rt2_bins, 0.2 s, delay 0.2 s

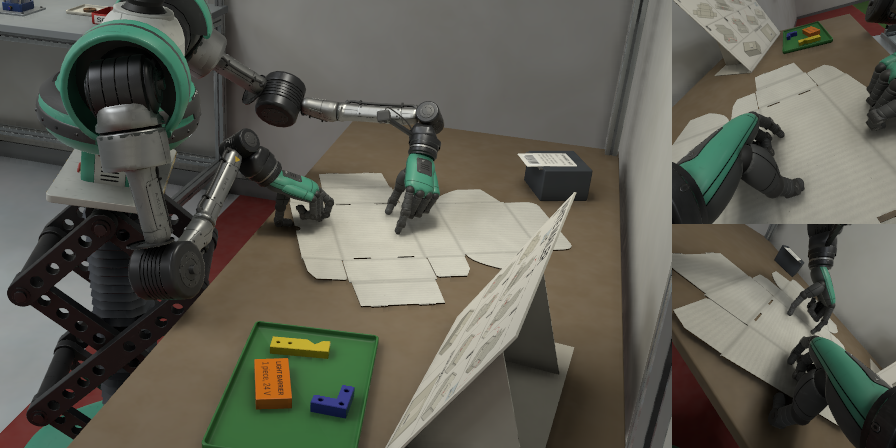R 333 45 1, 14 2 -99, 98 10 15, 30, tips 16 15 107, 16 78 108, 6 43 75, -10 40 66, -22 39 60. L 515 52 16, -36 -4 -93, -12 99 0, 47, tips 17 -4 124, 16 -90 125, 6 -44 69, -10 -41 61, -22 -40 55. Base. Camera 294 -1463 748, 6 90 -44, 100 -5 4

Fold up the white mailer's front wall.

0 130 128 128 128 128 128 174 128 128 128 128 128 128 128 128 128 128 128 128 128 128 128 128 128 128 128 128 128 168 128 130 128 128 126 127 128 127 128 128 128 128 129 128 127 128 128 128
